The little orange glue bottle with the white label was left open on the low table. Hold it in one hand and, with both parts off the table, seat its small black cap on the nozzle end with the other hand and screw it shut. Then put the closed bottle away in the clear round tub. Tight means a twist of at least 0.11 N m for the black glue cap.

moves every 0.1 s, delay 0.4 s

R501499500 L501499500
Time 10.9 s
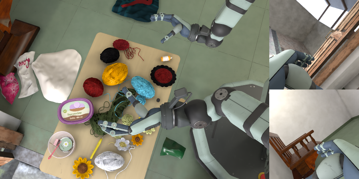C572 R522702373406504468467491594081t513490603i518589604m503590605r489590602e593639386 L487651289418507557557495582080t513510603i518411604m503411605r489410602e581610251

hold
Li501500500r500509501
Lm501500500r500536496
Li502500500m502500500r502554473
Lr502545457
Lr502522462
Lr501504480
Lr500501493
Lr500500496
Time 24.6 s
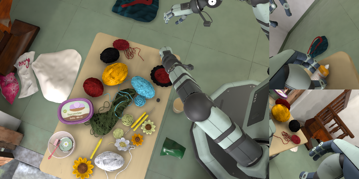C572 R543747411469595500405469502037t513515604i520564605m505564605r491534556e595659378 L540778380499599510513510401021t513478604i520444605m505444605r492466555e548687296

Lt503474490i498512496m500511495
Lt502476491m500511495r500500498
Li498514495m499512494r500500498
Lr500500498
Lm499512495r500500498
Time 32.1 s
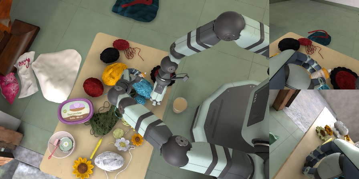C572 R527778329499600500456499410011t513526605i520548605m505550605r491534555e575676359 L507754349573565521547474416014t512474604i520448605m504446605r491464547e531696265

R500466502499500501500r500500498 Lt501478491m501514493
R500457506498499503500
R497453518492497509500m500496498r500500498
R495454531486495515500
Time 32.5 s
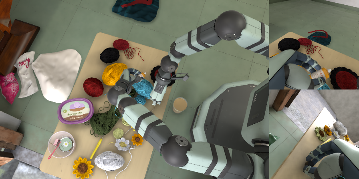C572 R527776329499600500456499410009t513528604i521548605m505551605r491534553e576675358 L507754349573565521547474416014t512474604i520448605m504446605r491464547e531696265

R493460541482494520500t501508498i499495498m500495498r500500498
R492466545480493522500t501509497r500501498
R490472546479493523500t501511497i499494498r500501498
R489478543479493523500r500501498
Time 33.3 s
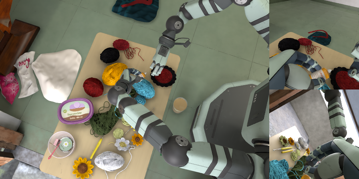C572 R521743351462585462478452415009t513528604i520548605m505550605r491535548e590671387 L507754349573565521548474416014t512474604i520449605m505446605r491464547e531696265

R494507493 L501499499
hold
hold
Lt503477491i499508497
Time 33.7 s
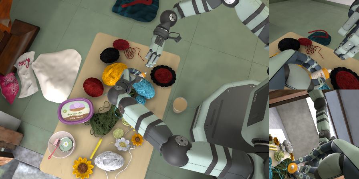C572 R515743357451570448493437423009t513528604i521548605m506550605r491536547e590690400 L507754349573565521547474416014t512474604i520449605m505446605r491464547e531696265

hold
hold
R501499498
hold
hold
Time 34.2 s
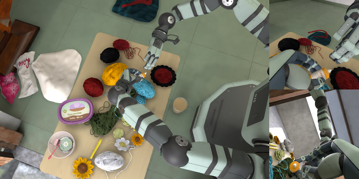C572 R514745356451570448492437423009t513528604i521548605m506550605r491536547e589692400 L507754349573565521547474416014t512474604i520449605m505446605r491464547e531696265

hold
R501500499499500501500 L501499500502500497500
R502501500498501502500 L500499499504499494500
R502502500497501504500 L500499499506497492500
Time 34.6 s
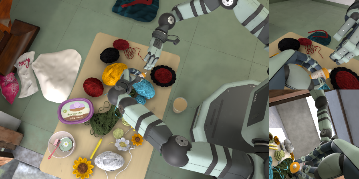C572 R514745355451570448492437423009t513528604i521548605m506550605r491536547e589692399 L507754349573565521547474416014t512474604i520449605m505446605r491464547e531696265

R503501500497502505500 L500499499507496489500
R504502500497502506500 L500499499509496487500
R505502500496502506500e504511507 L500499498510496486500
R504502500496501505500e504514508 L500499498509496487500
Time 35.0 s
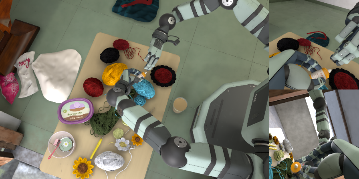C572 R514745355450568447493436424009t513528604i521548605m506550605r491536547e589693400 L507754349576561523547474415014t512474604i520449605m505446605r491464547e531698264

R503502500497501504500e504511506 L500499499507497490500
L500499499504499494500
hold
R501499500500500501500
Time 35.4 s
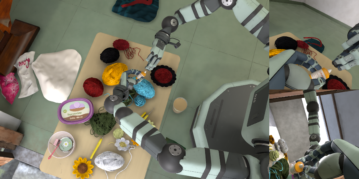C572 R515746355442560445497431428009t513528604i521548605m506550605r491536547e590696402 L507753348584541535547476415014t512474604i520449605m505446605r491464547e529707261

Lt504477491
hold
L501499500
R500499499501501500500
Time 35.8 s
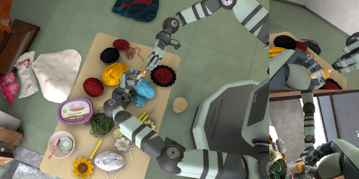C572 R515747355440558444498430429009t513528604i521548605m506550605r491536547e591698403 L506753348586532538547476415014t512474604i520449605m505446605r491464547e529712260

R500499497502503501500
R500499495502504502500
R499500495502504503500
R498501496502503502500
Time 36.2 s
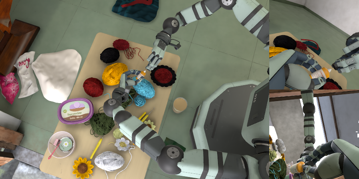C572 R515747355440557444498429429009t513528604i521548605m506550605r491536547e591698404 L506753348587533538547476415014t513475604i520448605m505446605r491464547e529712260

R498502496501502501500t502510497
R498502497
R498502497
R498501498
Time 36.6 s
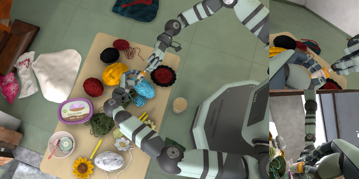C572 R515747354435557449496431427009t513528604i521548605m506550605r491536547e591695403 L506753348586533538547476415014t513475604i520448605m505446605r491464547e529712260

R498501498
R499501498
R499501498
R501499500 L501499500
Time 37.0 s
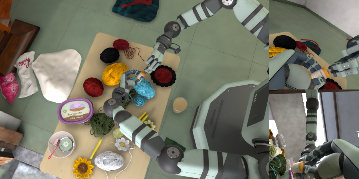C572 R514748353435557450496432427009t514528604i520547605m506550605r491536547e590696402 L506753348587533538547476415014t513475604i520448605m505446605r491464547e529712260

L501499500
hold
hold
hold
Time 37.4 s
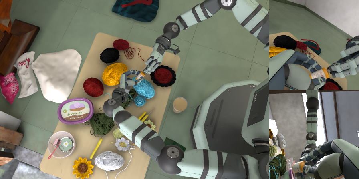C572 R513748352435557450496432427009t514528604i521547605m506550605r491536547e590696402 L506753348586533538547476415014t513475604i520449605m505446605r491464547e529712260

R500499499
hold
R500499499495504497500
R500499499488511491500
R500500499479519484500
R500499499472525478500
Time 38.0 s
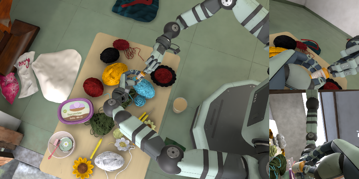C572 R513748353435557450496432427009t514528604i521547605m506550605r491536547e590696402 L506753348587533538547476415014t513475604i520449605m505446605r491464547e529712260

R500499499467529475500
R500499499466530474500
R500500499466530473500
R500499499466530474500
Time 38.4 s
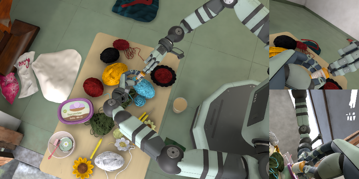C572 R513748352434557450477422442009t514528604i520547605m506550605r491536547e592697404 L506753348586533538547476415014t513475604i520448605m505446605r491464547e529712260

R500499499470528476500
R499500499474524479500 Lt502477490i498507498m499514492
R499500499477521482500
R499500499480518484500e502488498
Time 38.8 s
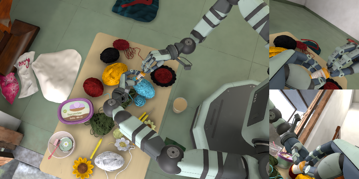C572 R513748352435557450430429510009t513528604i520547605m506550605r491536547e597697408 L506753348587533538547476415014t513475604i520448605m505446605r491464547e529712260

R500499499482516485500
R500499500483516486500m499494497
R500499500483516486500
R499499500481517485500
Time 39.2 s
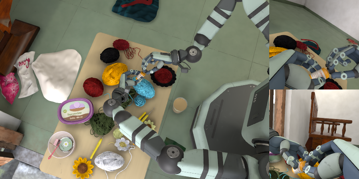C572 R513749352435557450426464556009t513528604i520547605m506551605r491536547e598692407 L506753348587532538546476415014t513474604i520448605m504446605r491464547e529712260

R499500501479519483500
R499500501477522481500
R499500500473525477500
R500500500469528474500
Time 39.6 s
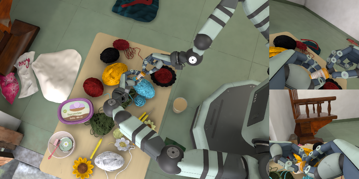C572 R513748352434556450437495577008t513528604i520547605m505550605r491536547e597689406 L506753348587532538546476415014t513474604i520448605m504446605r491464547e529712260

R500500500466531473500
R500500500465531473500
R501500499465531473500
R501500499466530473500e493505494
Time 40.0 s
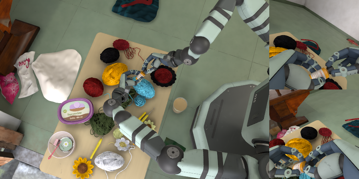C572 R512748352434557450469540586008t513528604i520547605m505550605r491536547e591686399 L506753348587532538547476415014t513474604i520448605m504446605r491464547e529712260

R500500499469527475500 Lt502478492i499508498
R500499499472523479500
R501499499481515486500
R501499500492507494500
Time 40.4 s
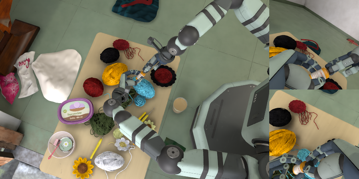C572 R512749353434557451527579555008t513528604i521547605m505550605r491536547e588686396 L506753348587532538546476415014t513474604i520448605m504446605r491464547e529712260

hold
hold
Lt501479492i499507498m500513494
Lt500490497i499503499m500506498
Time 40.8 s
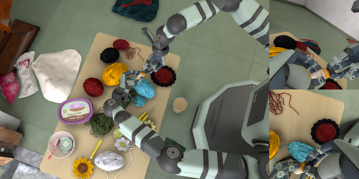C572 R512749353434557450559580514008t513528604i521547605m505550604r491536547e586690395 L506753348587532538547476415014t513475604i520448605m504446604r491464547e529712260

Lt500501500i500499500m500499500
hold
Lt500501500i500499500
Li500499500m500500499
Lt500501500i500498500m500498500
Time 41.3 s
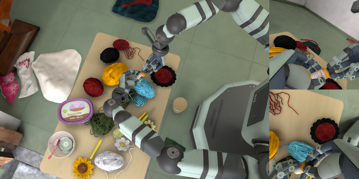C572 R512749353434557451559580514008t513528604i521547605m505550604r491536547e586690395 L506753348587532538547476415015t513475604i520448605m504446605r491464547e529712260

Lt500506500i500493500m500494500r500501501
Lt500510500i500491500m500490500r500501504
Lt500507500i500492500m501493500r500502505
Lm501497500r500502506
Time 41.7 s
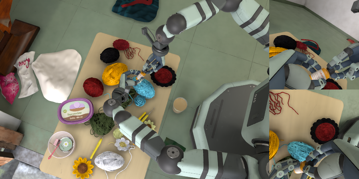C572 R512749353434557451559580514008t514528604i521547605m505550604r491536547e586690395 L506753348587532538547476415019t512477604i520447605m504444605r491464547e529712260

Rt500510497m500496499 Lr500501504
Lr500500503
Lr500500502
hold
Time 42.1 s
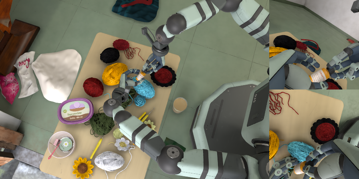C572 R512749353434557451559580514008t514528604i521547605m505550604r491536547e586690395 L506753348587533538547476415034t512485604i520438605m504436605r492465550e529712260

L501499499498501503500
L501498499496502507500
L502497500494503512500
L502498501492504515500
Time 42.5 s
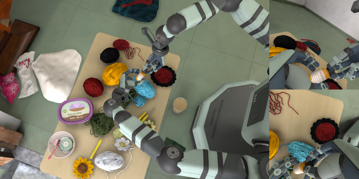C572 R512749353434557451559580514009t513528604i521547605m505550605r491536547e586690395 L506753348586533538547476415036t512485604i520436605m505436605r492466555e529712260

L502498501490505517500
L502498501490505517500
L502497500490504517500
L502498500490504517500
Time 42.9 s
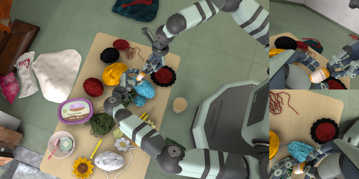C572 R512749353434557451559580514009t513528604i521547605m505550605r491536547e586690395 L506753348584542534547476415036t512485604i520436605m505436605r492466555e529707260

L502497501491505516500
L502498500493504513500
L502499500495502508500
L501499500498501504500
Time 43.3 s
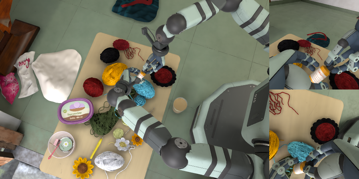C572 R512749353434557451559580514009t513528604i521547605m505550605r491536547e586690395 L507753348572566521547476415036t512485604i520436605m505436605r492466555e531695264

hold
Ri498494497m500494497 L501499499500500500500
hold
L501499500t500496500i500504500m500503500
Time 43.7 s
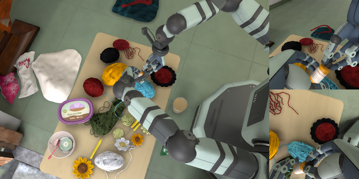C572 R512749353434557451559580514009t513528604i521547605m505550605r491536547e586690395 L507753348560580510547476415036t512485604i520436605m505436605r492466555e534686268

L500499502t500495500i500505500m500504500
Li500505500
L501499501t500496500i500505500m500504500
Lt500497500i500505500m500504500
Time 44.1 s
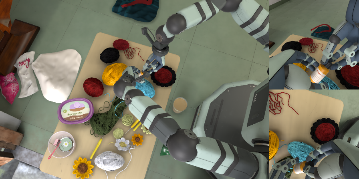C572 R512749353434557451559580514008t513528604i520547605m505550605r491536547e586690395 L507753348559580510547476415036t512485604i520436605m505436605r492466555e535686268

Lt500497500i500505500
Lt500497500i500505500m500504500
Lt500497500i500503500m500504500
Lt500501501i500500499
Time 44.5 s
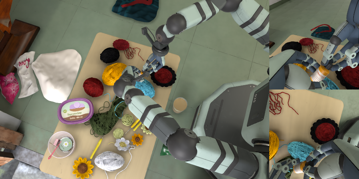C572 R512749353434557451559580514008t513528604i520547605m505550605r491536547e586690395 L507753349559580510547476415027t512481604i520442605m505440605r492466555e535686269

Lt500501500i500500499m500504500
Lt501493498i499505499m500502499
Lt502481494i498510497m500506497r500500498
Lt503472489i498515495m500510495
